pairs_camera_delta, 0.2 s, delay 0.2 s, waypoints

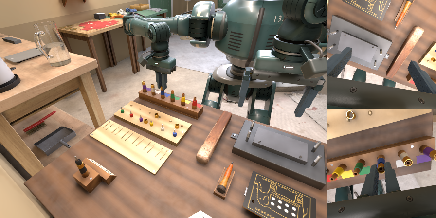R -6 -97 725, 5 79 61, -83 -31 47, 14. L 247 -8 408, 5 79 61, -93 -20 32, 110. Base. Camera 455, -5 -79 -61

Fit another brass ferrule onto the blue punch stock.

R: position x=+0 y=+5 z=+3 rotation rx=-0.2 ry=+0.1 rz=-0.1 grip=-14 | L: position x=+0 y=+0 z=+0 | base forward=-1 left=+0 turn_left=+0.0
